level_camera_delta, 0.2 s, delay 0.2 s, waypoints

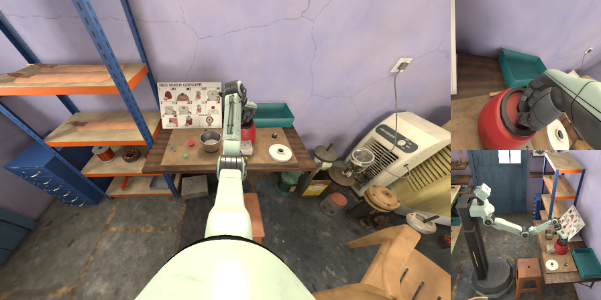R 110 514 738, 0 100 1, 72 -1 70, 24, tips 19 33 148, 31 77 150, 8 76 149, -14 50 69. Base. Head 0 46. Camera 665, 0 72 70, 100 0 0

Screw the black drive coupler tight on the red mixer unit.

R499501501500555498503t500499500i500501500m500501500r500500500 B500500500 E499500
